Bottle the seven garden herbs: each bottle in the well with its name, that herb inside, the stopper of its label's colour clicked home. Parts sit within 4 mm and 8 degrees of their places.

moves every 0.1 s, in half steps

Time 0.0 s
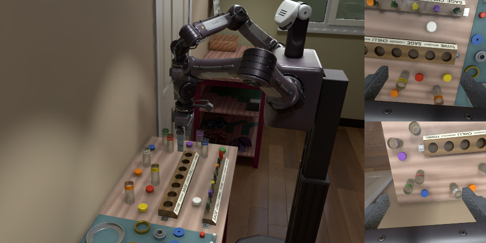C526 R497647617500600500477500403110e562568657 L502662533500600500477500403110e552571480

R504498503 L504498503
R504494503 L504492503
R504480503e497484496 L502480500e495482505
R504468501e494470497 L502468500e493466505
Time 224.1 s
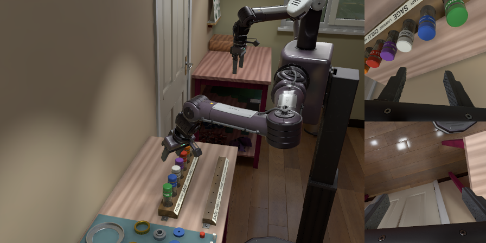C526 R573641689500600500459500409110e647566697 L489677532470587540420500440056e569608460

hold
hold
hold
hold
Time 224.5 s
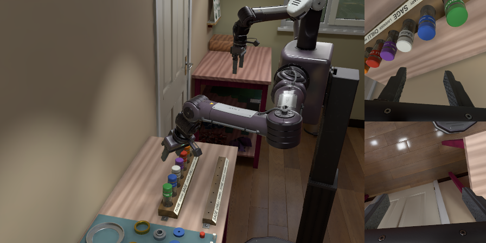C526 R574641689500600500459500409110e647566697 L489677532470587540420500440056e569608460

hold
hold
hold
hold
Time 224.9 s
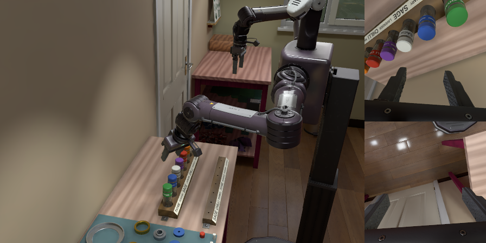C526 R574641689500600500459500409110e647566697 L489677532470587540420500440056e569608460

done
